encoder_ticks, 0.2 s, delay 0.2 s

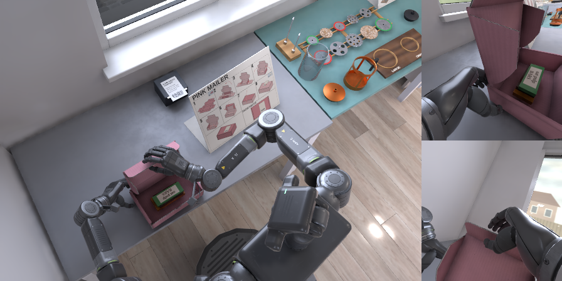R joints 72 18 -94 110 -31 -67 108, 507 119 263, 72 50 -48, 51 8 85, 27, tips 15 26 124, 21 67 125, 4 68 125, -13 68 122, -27 70 109. L joints 54 42 -55 62 113 -66 -36, 529 214 58, -32 -43 -84, -71 70 -8, 60, tips 15 -9 125, 21 -83 125, 4 -85 125, -13 -85 121, -27 -88 110. Torso joints 299. Base. Camera 44 331 1428, 30 -33 -89, -68 -74 5
2869,2247,975,3298,1697,1281,3274,27,15,26,124,21,67,125,4,68,125,-13,68,122,-27,70,109,2664,2522,1422,2751,3332,1298,1640,60,15,-9,125,21,-83,125,4,-85,125,-13,-85,121,-27,-88,110,299,0,0,2048

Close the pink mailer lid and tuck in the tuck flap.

2886,2249,993,3316,1787,1275,3263,28,15,25,124,21,68,126,4,68,126,-13,69,122,-27,70,109,2664,2522,1422,2750,3332,1298,1639,60,15,-8,125,22,-83,126,4,-85,125,-13,-86,121,-27,-87,110,300,0,0,2048
